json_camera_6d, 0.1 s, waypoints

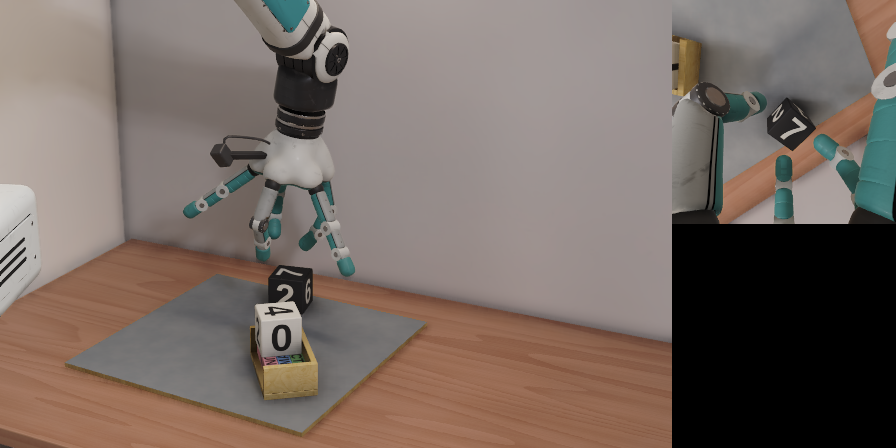R -73 22 1431, -18 91 37, 43 -27 86, 61, tips 0 -39 147, 113 -36 129, 23 31 147, -23 31 146, -113 -37 129. Base. Camera 618, 1 -94 -34
{"arm": {"position": [-0.073, 0.022, 1.431], "rotation": [-0.886, -0.313, 0.343, 0.429, -0.268, 0.863], "gripper": 0.061, "thumb": [0.000, -0.039, 0.147], "index": [0.113, -0.036, 0.129], "middle": [0.023, 0.031, 0.147], "ring": [-0.023, 0.031, 0.146], "little": [-0.113, -0.037, 0.129]}, "base": [0.000, 0.000, 0.000]}

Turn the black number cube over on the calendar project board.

{"arm": {"position": [-0.074, 0.020, 1.451], "rotation": [-0.970, -0.235, 0.053, 0.138, -0.360, 0.923], "gripper": 0.061, "thumb": [0.000, -0.039, 0.147], "index": [0.113, -0.036, 0.129], "middle": [0.023, 0.031, 0.147], "ring": [-0.022, 0.031, 0.146], "little": [-0.112, -0.036, 0.130]}, "base": [0.000, 0.000, 0.000]}
